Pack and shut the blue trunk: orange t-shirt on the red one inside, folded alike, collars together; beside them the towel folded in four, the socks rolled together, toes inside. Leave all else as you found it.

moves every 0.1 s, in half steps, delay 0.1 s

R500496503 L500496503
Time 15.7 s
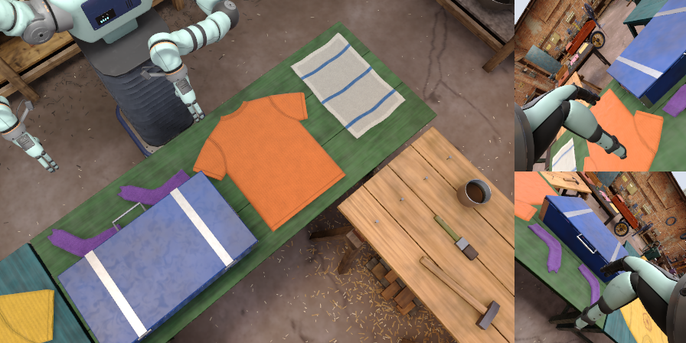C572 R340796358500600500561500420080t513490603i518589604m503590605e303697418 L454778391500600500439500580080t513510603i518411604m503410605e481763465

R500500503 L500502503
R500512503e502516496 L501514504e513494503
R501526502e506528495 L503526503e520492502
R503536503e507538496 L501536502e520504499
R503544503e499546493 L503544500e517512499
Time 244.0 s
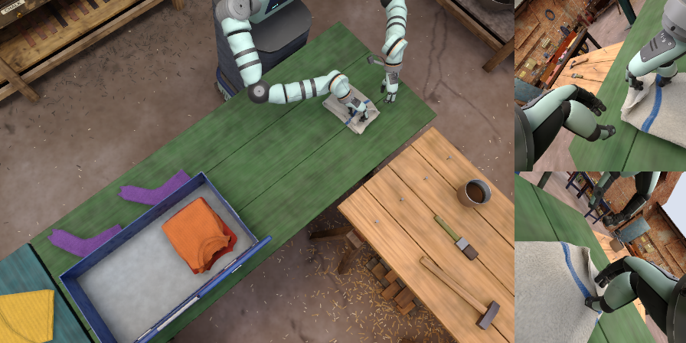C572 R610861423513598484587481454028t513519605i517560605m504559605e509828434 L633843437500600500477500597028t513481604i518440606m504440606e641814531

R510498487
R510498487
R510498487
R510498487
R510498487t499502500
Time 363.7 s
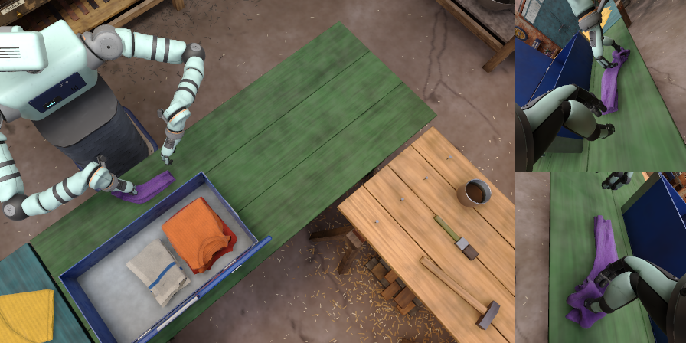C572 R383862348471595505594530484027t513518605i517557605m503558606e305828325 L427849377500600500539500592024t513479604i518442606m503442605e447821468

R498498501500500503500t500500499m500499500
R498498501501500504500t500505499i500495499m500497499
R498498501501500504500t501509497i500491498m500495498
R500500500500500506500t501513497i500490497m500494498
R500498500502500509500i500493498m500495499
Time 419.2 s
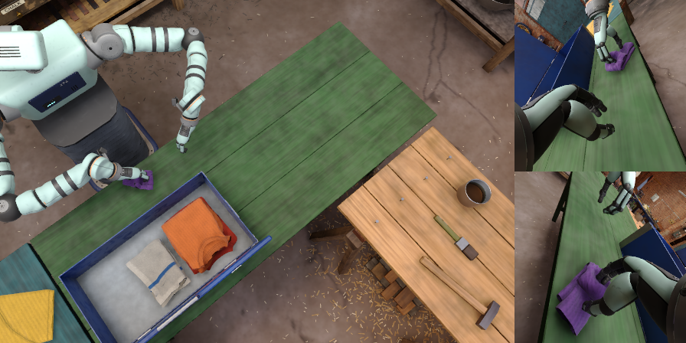C572 R393860359495600499600505502044t513511604i517568605m503568605e309807320 L440850390500600499536500593024t513479604i518442606m503442605e446817483

R500474500501500507500i500505500
R501474502501500510500
R501478502501500510500m500501500
R501484502501500510500m500500501
R503488500499500511500i500499500
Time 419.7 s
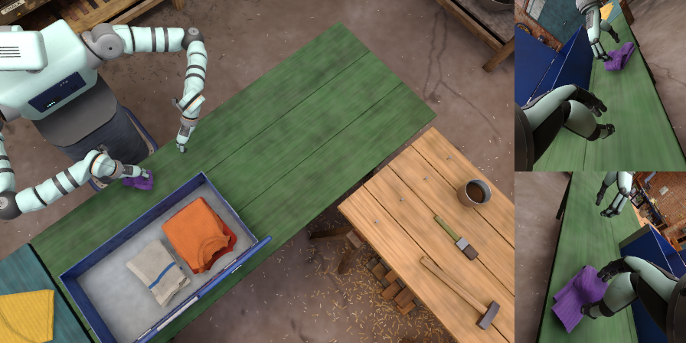C572 R394855359487599500599513502054t513507604i518573605m503573605e313801320 L440850390500600499536500593024t513479604i518442606m503442605e446817483

R507490499499500511500
R510492499500500513500
R511494501500500513500
R514492501499500514500
R514492501499500514500
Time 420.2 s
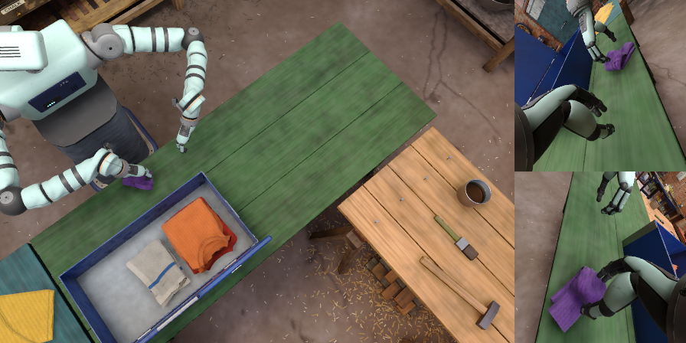C572 R396853359475597499597525502054t513506604i518573605m503573606e319797323 L440850390500600499536500593024t513479604i518442606m503442605e446817483

R514494501499500511500
R516496500499500511500
R514496498499500514500
R513498500499500514500
R514500501500500513500
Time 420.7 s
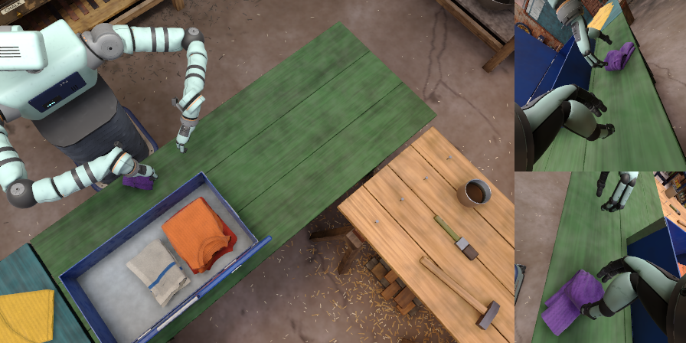C572 R401852359462593499593538502054t513506604i518572605m503573606e328794328 L440850390500600499536500593024t513479604i518442606m503442605e446817483

R513502503500500513500
R513504503499500511500
R511506501499500511500
R508510501499500511500
R506512500499500508500
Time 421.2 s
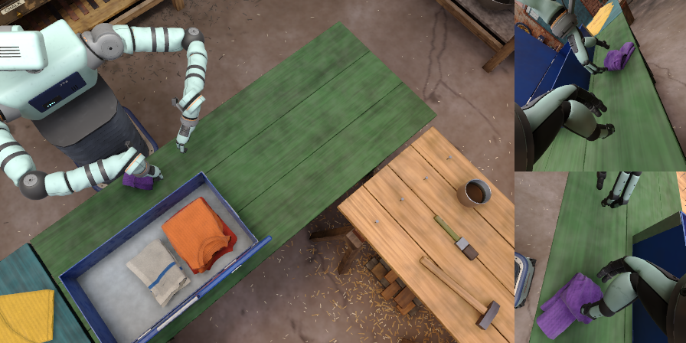C572 R405853359451587499587549502054t513506604i518572605m503573606e336794335 L440850390500600499536500593024t513479604i518442606m503442605e446817483

R501514502499500508500
R498516501499500508500
R497518500499500508500
R496520501500500506500
R496512501500500503500
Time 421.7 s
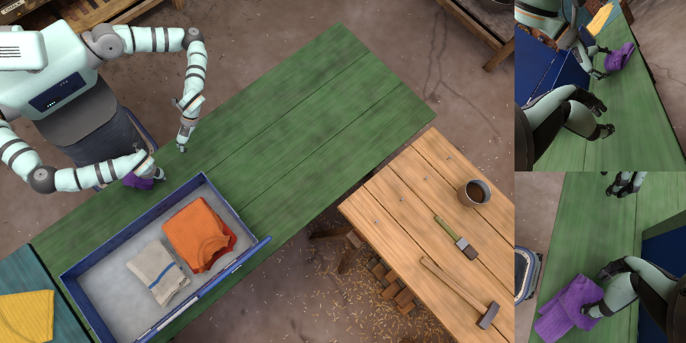C572 R406858359443582499582557502054t513506604i518572605m503573606e341797340 L440850390500600499536500593024t513479604i518442606m503442605e446817483

R497502500
hold
hold
R492498499500500494500t500503500i500498500m500497500
R487500500499500490500t500509500i500492500m500491500
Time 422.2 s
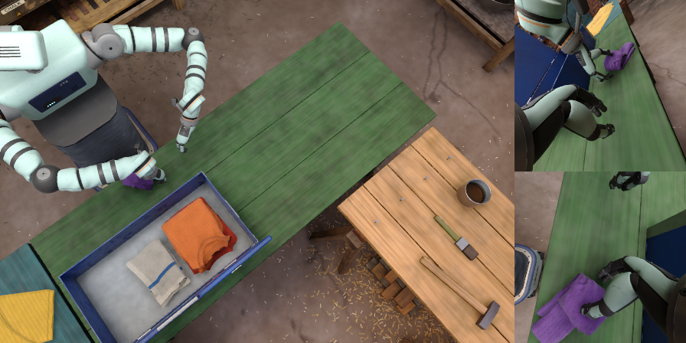C572 R405860359442582499582558502054t513506604i518572605m503573606e342798340 L440850390500600499536501593024t513479604i518442606m503442605e446817483

R486500502500500487500t500512500i500488500m500488500
R487500500501500489500t500512500i500488500m500488500
R489500499t500510500i500488500m500487500
R492500499t500510500i500488500m500487500
R493500501498500504500t500510500i500494500m500494500
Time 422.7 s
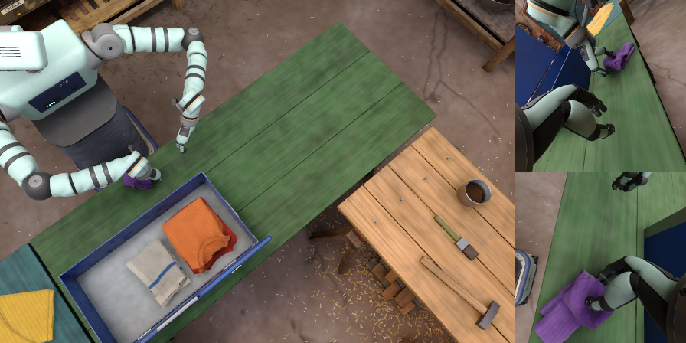C572 R403861359449586499586551502024t513520605i518557606m503557606e336799335 L439850390500600499536501593024t513479604i518442606m503442605e446817483

R493500501499500508500t500504500i500494500m500495500
R493500501499500508500t500504500
R493500501499500508500t500503499i500496499m500497499
R494500500501500510500t500509497i500493498m500495498
R496502501500500513500t501514496i500491497m500494498
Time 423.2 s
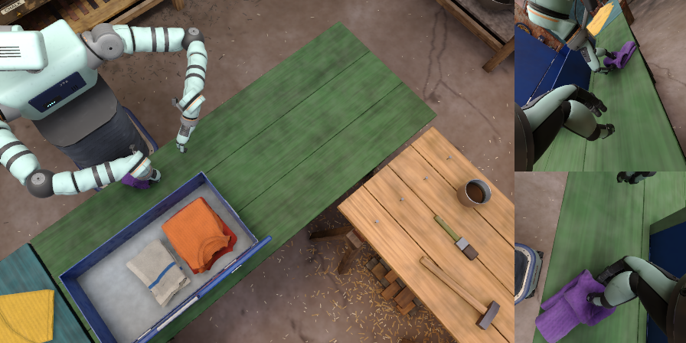C572 R402862359443582498582557501011t513526605i518550605m503550606e338799336 L440850390500600499536500593024t513479604i518442606m503442605e446817483

R496502501499500514500
R496500501500500513500
R496500501501500510500t501511497
Rt500509498i499495499
R497498500498500501500t500507498i499496499m500498499
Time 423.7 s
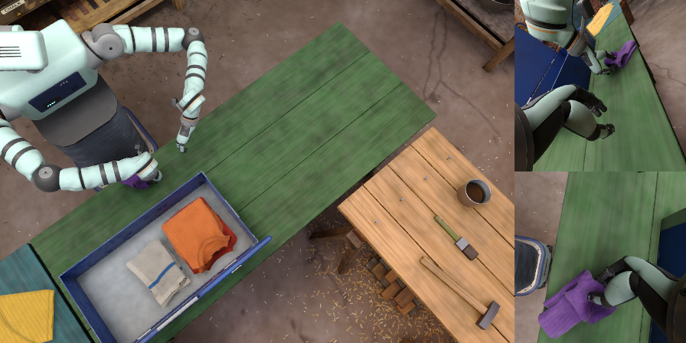C572 R401863359434575499575566502008t513527605i518548605m503548605e342799341 L440850390500600499536500593024t513479604i518442606m503442605e446817483

Rt500506498i499497499
Rt500505499m500498500
Ri500498499
Rt500506499
Rt501511497i500495499m501497499
Rt501516495i500491497m501495498
Rt501517495
Ri499491497
hold
Rm500494498
R494494500500500494500t501517494i500490496
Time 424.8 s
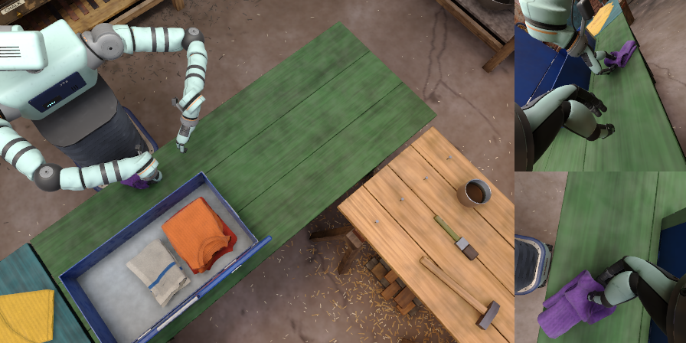C572 R401863359434575498575567501007t513527605i517547605m504547605e343799342 L440850390500600499536501593024t513479604i518442606m503442605e446817483

R492490499501500486500
R489488499501500483500
R487486500500500482500
R488484502500500479500
R490482501502500477500
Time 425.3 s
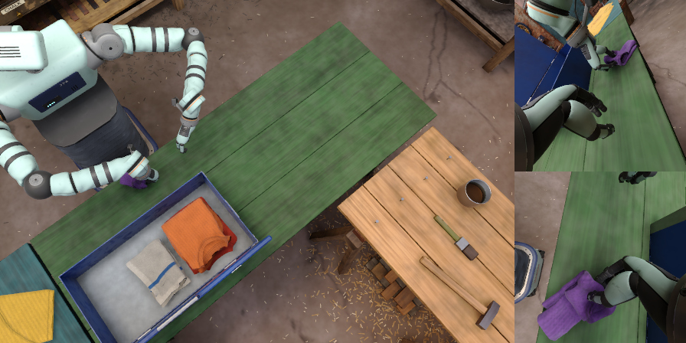C572 R400861359445583498583555502006t513527605i518546605m503547606e337798335 L440850390500600499536501593024t513479604i518442606m503442605e446817483

R489480499502500477500
R487478500501500476500
R487476500501500476500e461494472
R488474502502500475500e463494474
R490474501501500473500
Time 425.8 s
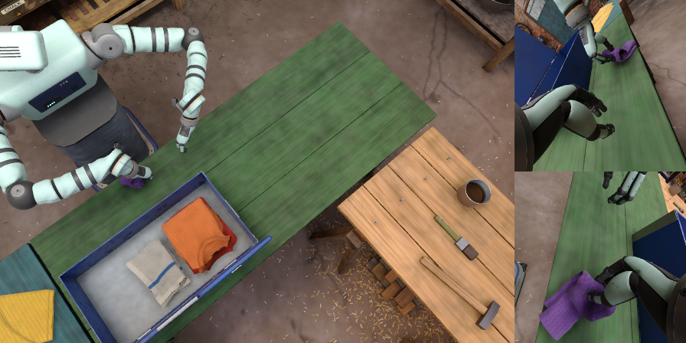C572 R398856359465594499594535502006t513528605i518547605m503547606e326796327 L440850390500600499536501593024t513479604i518442606m503442605e446817483

R489474499501500476500
R489472499502500477500
R490472501502500477500
R490472501500500479500
R490472501500500482500
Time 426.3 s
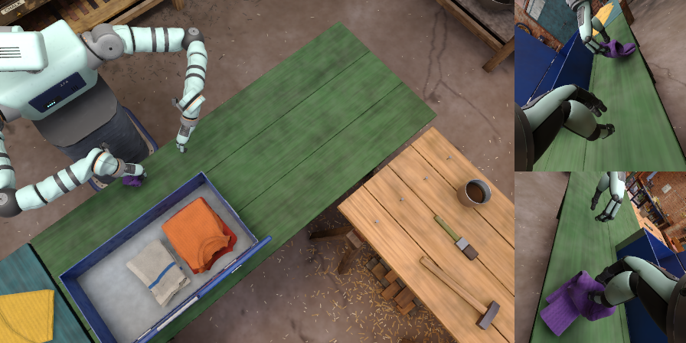C572 R397849359488599499599512502006t513528605i518547605m503547606e316796321 L440850390500600499536501593024t513479604i518442606m503442605e446818483

R490476501500500482500
R493478501500500484500
R496486501501500492500
hold
hold
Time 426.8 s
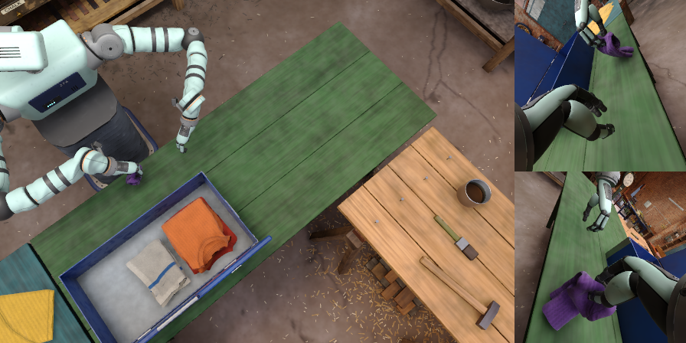C572 R396844359501600500600499502006t513528605i518547605m503547606e309797318 L439850390500600499536500593024t513479604i518442606m503442605e446818483

hold
R493478498500502500500
R491456495500504500500
R488446495500506500500
R487444490500506500500
R484444487500506500500
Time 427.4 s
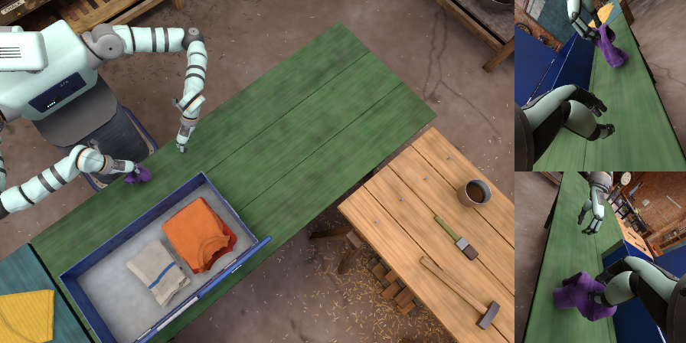C572 R394837358500600500600500499006t513528605i518547605m503547606e308791318 L440850390500600499536501593024t513479604i518442606m503442605e446818483

R482444484500508500500
R479448484500508500500
R475452479500510500500
R473454473500512500500
R470456468500514500500
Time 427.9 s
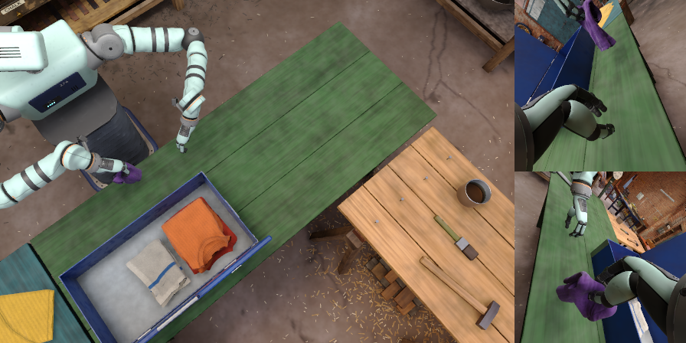C572 R390823353501600500600499492006t513528605i518547605m503547606e302781317 L440850390500600499536501593024t513479604i518442606m503442605e446818483

R465458459500516500500
R460460450500516500500
R457462442500516500500
R454464439500518500500
R453466435498518501500
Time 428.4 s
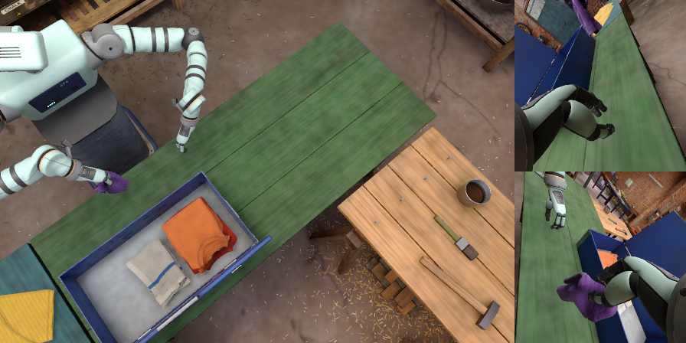C572 R380813340501600500597499477006t512529605i519547605m503547606e288775317 L440850390500600499536501593024t513479604i518442606m503442605e446818483

R451470432498518501500
R451476432500518500500
R452482433500518500500
R453488438500516500500
R454492439498516501500
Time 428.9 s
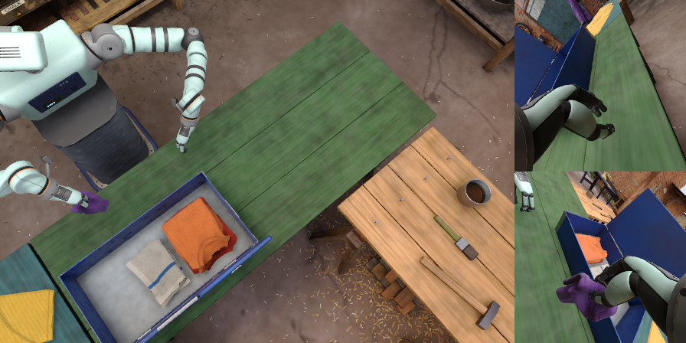C572 R367806322501600500592499461005t511529605i519546605m503547606e272773318 L439850389500600499536501593024t513479604i518442606m503442605e446818483

R454494442498518501500
R455494444500518500500
R457494445500516500500
R458496447500514500500
R458496447498514501500
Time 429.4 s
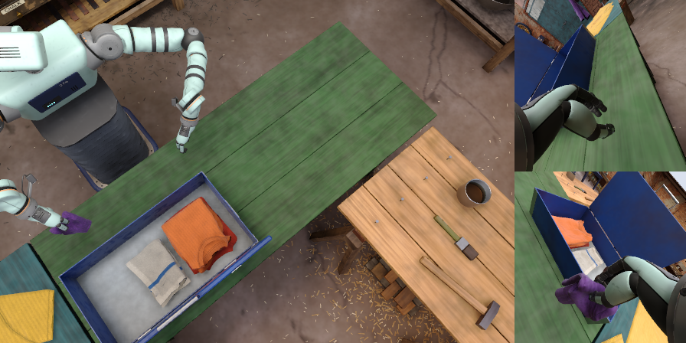C572 R355805305501600500585500447005t511529605i519546605m503547606e261773321 L439850389500600499536500593024t513479604i518442606m503442605e446818483

R459496451498514501500
R460496452500514500500
R463496456500514500500
R465496459497512500500
R467496460497510500500
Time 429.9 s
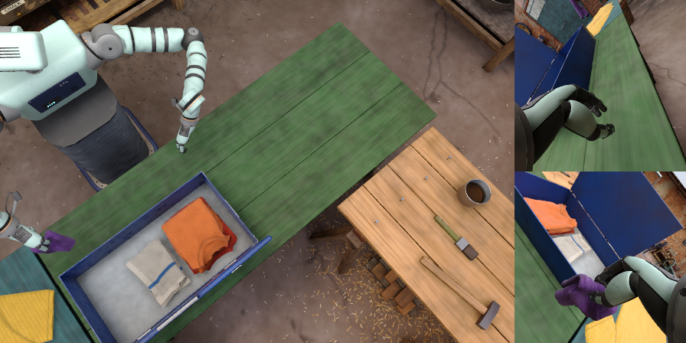C572 R344804291501600501577500436005t511529604i519546605m503548606e255773323 L439850389500600499536500593024t513479604i518442606m503442605e446818483

R469496463500510500500
R474496469500510500500
R483496483
hold
hold
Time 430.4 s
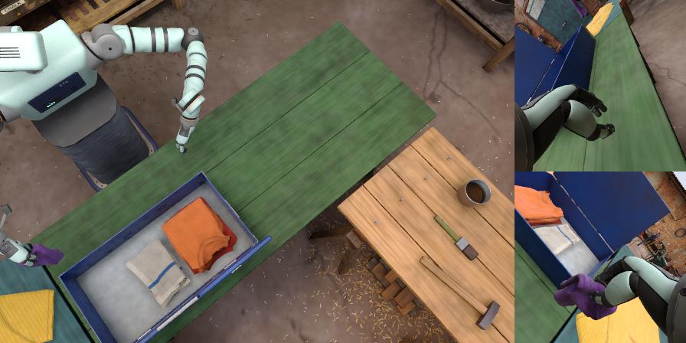C572 R337804282501600500571499430005t510529604i519546605m503548606e252774325 L439850389500600500536500593024t513479604i518442606m503442605e446818483

hold
hold
hold
R500498503
hold
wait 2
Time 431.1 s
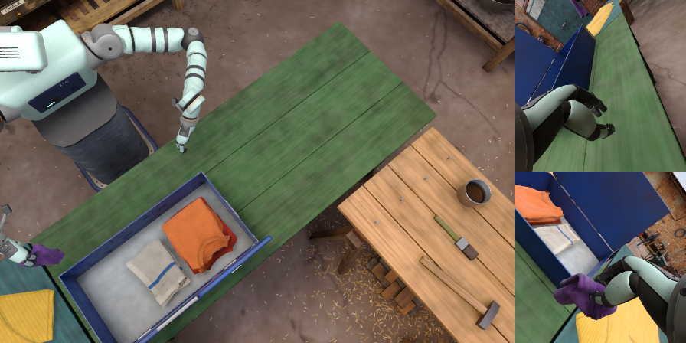C572 R337804282501600500571499430005t510529604i519546605m503548606e252774325 L439850389500600500536500593024t513479604i518442606m503442605e446818483

hold
B501501500
B505506500
B513514499
B521523499
L510504502501500502500 B529531499
B535538499
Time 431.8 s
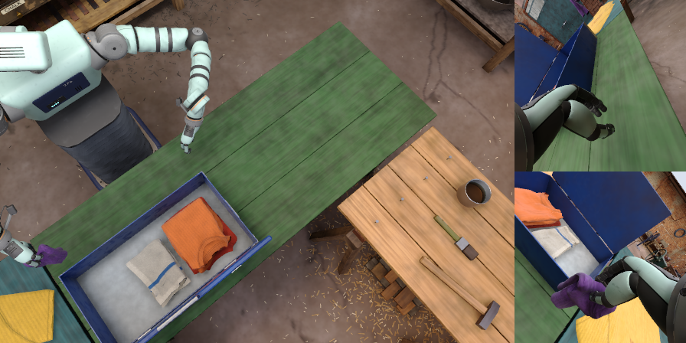C572 R343804281501600500571499430005t510529604i519546605m503548606e260774324 L446850389501600500536500593024t513479604i518442606m503442605e454818482

B539543499
B541545499
B542546498
B541545498
B539543499
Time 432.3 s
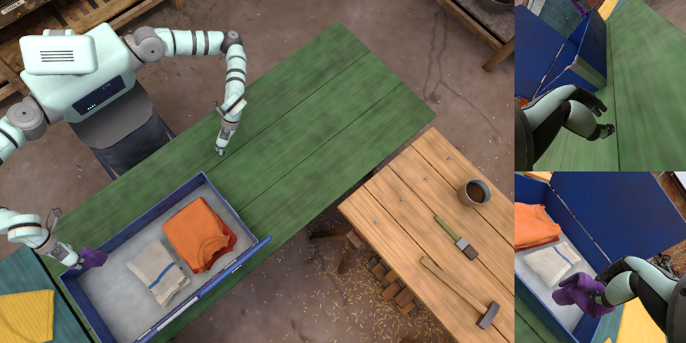C572 R376804279501600500571499429005t510529604i519546605m503548606e291774322 L479850386500600500536500593024t513479604i518442606m503442605e486817479

B535539499
B530533499
B524525499
B516517500
B507508500
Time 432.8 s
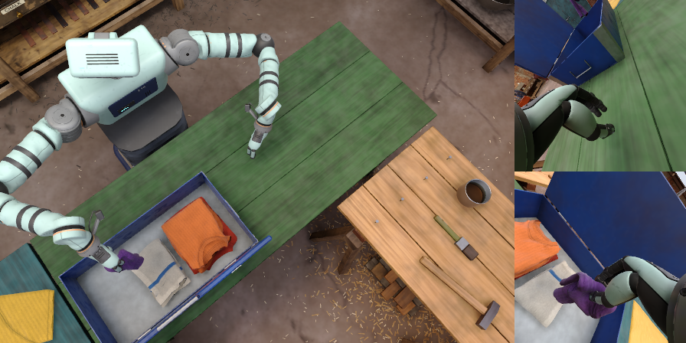C572 R403804277500600499571499429005t510529604i519546605m503548606e316774321 L506851384500600500537500593024t513479604i518442606m503442605e513817476

R491496502
hold
hold
hold
hold
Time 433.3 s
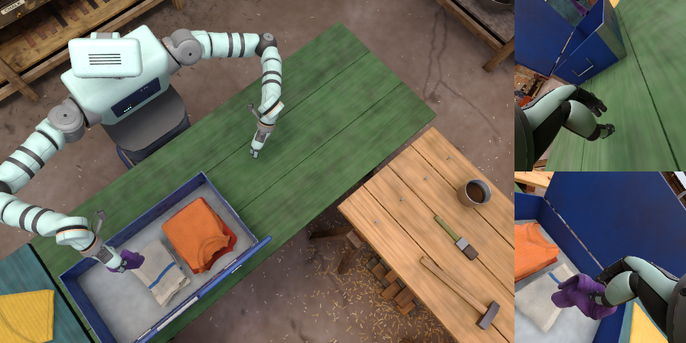C572 R404804277501600500571499429005t510529604i519546605m503548607e319774321 L507850383500600500537500593024t513479604i518442606m503442605e516817476

hold
hold
hold
hold
hold
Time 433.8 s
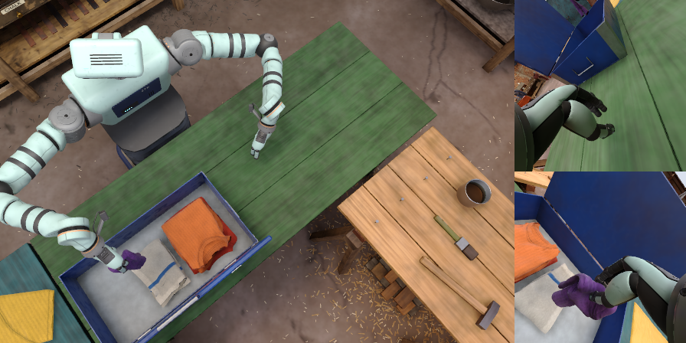C572 R404804277501600500571499429005t510529604i519546605m503548607e319774321 L508850383500600500537500593024t513479604i518442606m503442605e516817476

hold
hold
hold
hold
hold
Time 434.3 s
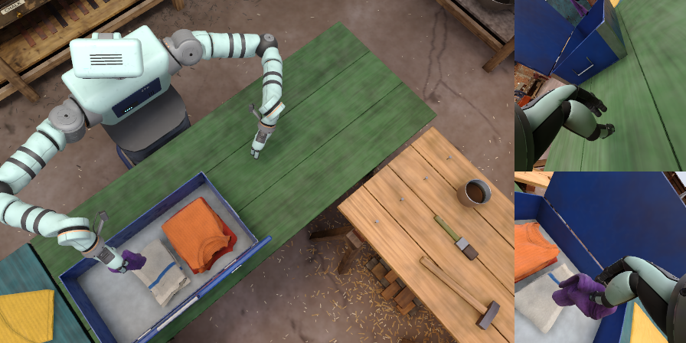C572 R404804277501600500571499429005t510529604i519546605m503548607e319774321 L508850383500600500537500593024t513479604i518442606m503442605e516817476

hold
hold
hold
hold
R492500494
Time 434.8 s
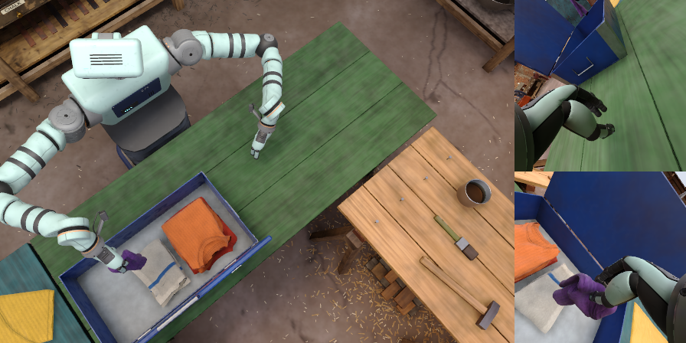C572 R404804277501600500571499429005t510529604i519546605m503548607e319774321 L508850383500600500537500593024t513479604i518442606m503442605e516817476

R487504485500502500500
R485508482
R483510480500502500500
R484510477
R485510479500502500500
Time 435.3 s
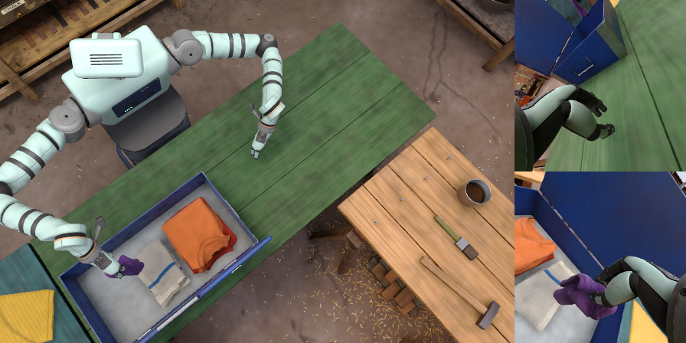C572 R401806272501600500570500428005t510529604i519546605m503548607e318775321 L508850383500600500537500593024t513479604i518442606m503442605e516817476

R484512477500504500500
R482514476
R485516476498502501500
R485518476498504501500
R485520476
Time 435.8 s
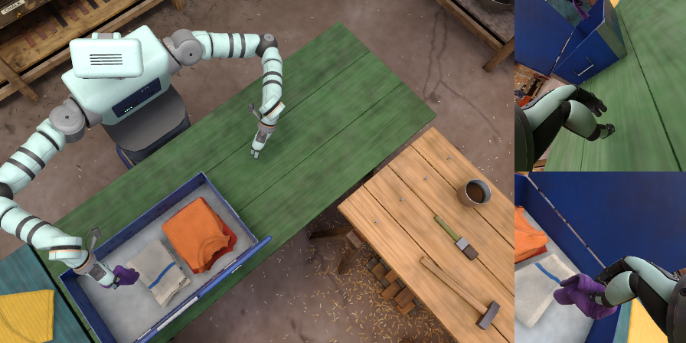C572 R397811265500600500568500427005t510529604i519546605m503548607e318776321 L508850383500600500537500593024t513479604i518442606m503442605e516817476

R485520476500502500500
R485520476500504500500
R486524478
R489524478500504500500
R490524479
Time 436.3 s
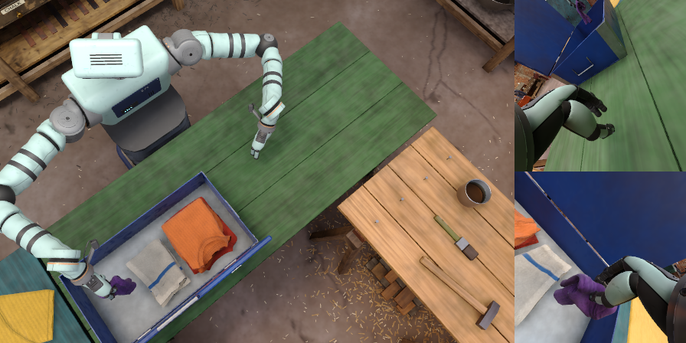C572 R393818258500600500566500425005t510529604i519546605m503548607e319779320 L508850383500600500537500593024t513479604i518442606m503442605e516817476

R492528481497502500500
R492530481496502498500
R492532481497504497500
R493534482
R496536485497502500500
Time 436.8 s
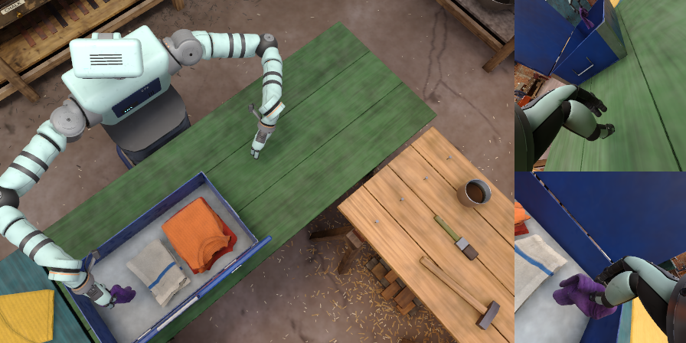C572 R391827252501600499564499423005t510529604i519546605m503548607e320782318 L508850383500600500537500593024t513479604i518442606m503442605e516817476

R497536484497502500500
R500534484497502497500
R503532487497502497500
R507530486495502497500
R510528484493502495500
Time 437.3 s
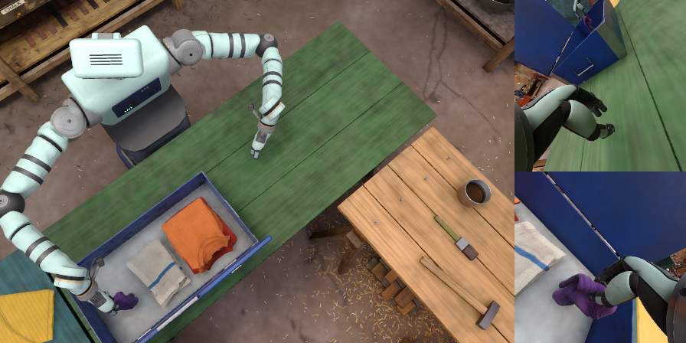C572 R391837247503600497562496422005t510529604i519546605m503548607e322787317 L508850383500600500537500593024t513479604i518442606m503442605e516817476

R513524484493500495500
R513522484493500495500
R513522484493500495500e521516490
R513520484493500495500
R513518484493500495500
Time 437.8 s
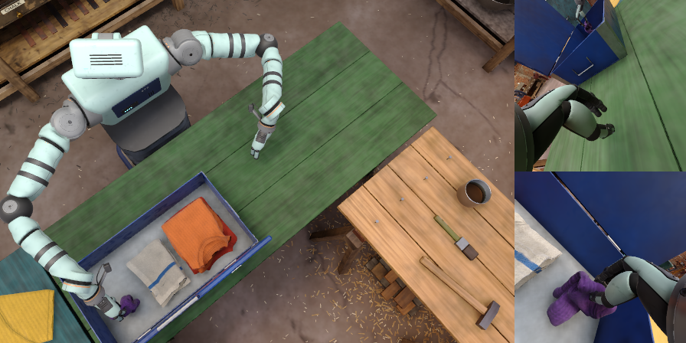C572 R395845241507599492562489422005t510529604i519546605m503548607e325792315 L508850383500600500537500593024t513479604i518442606m503442605e516817476

R511518485493500495500
R513516487493500495500
R510514487493500495500
R511512488493500495500
R509508489495502497500
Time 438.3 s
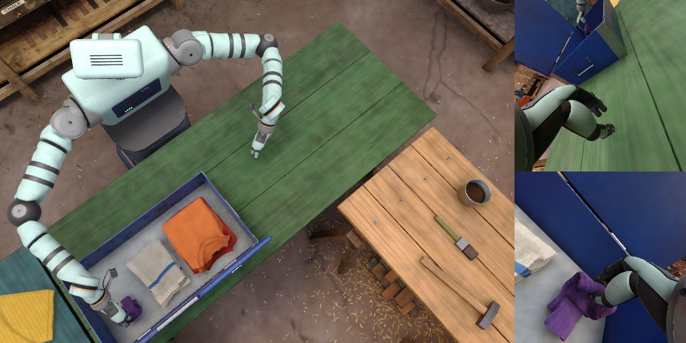C572 R398851237511598486561482423005t510529604i519546605m503548607e330797313 L508850383500600500537500593024t513479604i518442606m503442605e516817476

R506504495
hold
hold
hold
hold
hold
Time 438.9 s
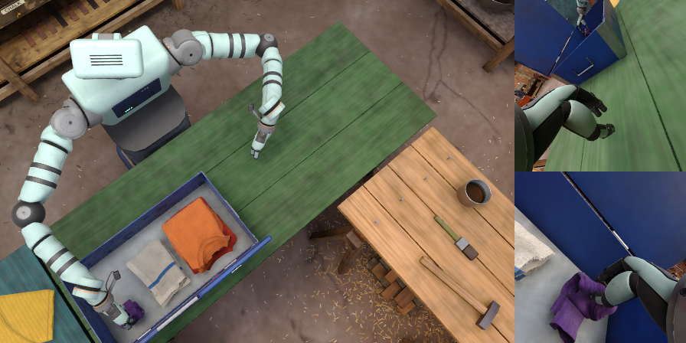C572 R400853235513598484560480423005t510529604i519546605m503548607e331799313 L508850383500600500537500593024t513479604i518442606m503442605e516817476

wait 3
R502498499499500498500
R505500493497500497500
R505500493496500498500
R505500496496500498500
R503500497497500497500
R500500500497500497500
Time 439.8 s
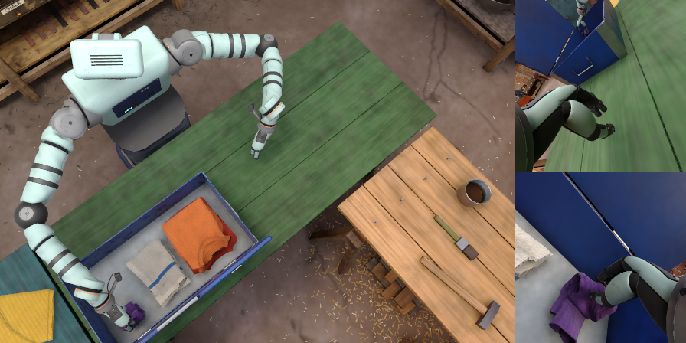C572 R401854233514597482560477423005t510529604i519546605m503548607e333800312 L508850383500600500537500593024t513479604i518442606m503442605e516817476

R498500507496500498500
R495500512496500498500
R490500513497500497500
R489500515497500497500
R490502516
